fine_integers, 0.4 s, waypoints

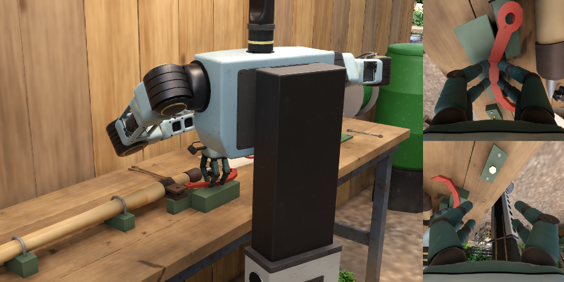R 330 -259 181, -26 22 -94, -64 -77 0, 68, tips 19 -42 131, 19 42 131, -19 42 131, -19 -42 131. L 342 -47 72, -3 0 -100, 100 1 -3, 10, tips 19 14 129, 19 -13 130, -19 -12 131, -19 14 130. Base. Camera -994 736 681, 83 -48 -30, -50 -87 0
33044,-25915,18132,-28041,10158,4956,6796,1890,-4174,13073,1857,4241,13061,-1857,4211,13101,-1857,-4229,13124,34197,-4685,7240,-21984,-22129,283,1007,1854,1375,12945,1857,-1252,13049,-1857,-1216,13075,-1857,1429,13040,0,0,0

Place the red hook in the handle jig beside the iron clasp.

33025,-25913,18140,-28052,10166,4951,6787,1842,-4134,13040,1857,4267,13068,-1857,4254,13064,-1857,-4149,13099,33973,-4082,7191,-22109,-22253,348,0,1854,-2025,10645,1857,3438,8423,-1857,3484,8275,-1857,-3390,8392,-9,9,1
